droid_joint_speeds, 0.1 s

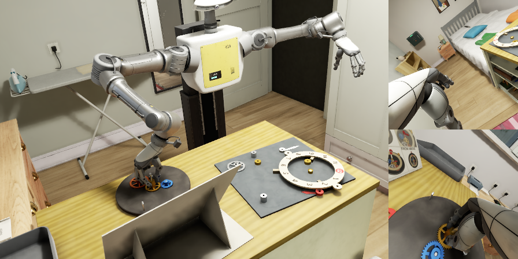R joints 77 91 -95 97 -112 84 -58, 506 -581 45, 0 1 -100, -9 -100 -1, 14, tips 15 32 134, 26 61 136, 7 64 136, -11 46 60. L joints 14 88 1 135 71 -77 51, 520 416 211, 0 0 -100, -100 0 0, 104, tips 9 10 133, 25 -112 135, 7 -113 135, -11 -113 131. Torso joints 676. Base. Camera 1458 -836 762, -79 38 -48, 48 87 -11

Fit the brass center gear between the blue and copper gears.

[0.01, 0.01, 0.01, 0.01, 0.00, 0.01, 0.00, 0.84, -0.004, -0.022, 0.003, 0.001, 0.020, 0.001, 0.000, 0.012, 0.003, 0.000, 0.000, 0.000, 0.00, 0.00, 0.00, 0.00, 0.00, 0.00, 0.00, 0.00, 0.000, 0.000, 0.000, 0.000, 0.000, 0.000, 0.000, 0.000, 0.000, 0.000, 0.000, 0.000, 0.000, 0.000, 0.000, 0.00]
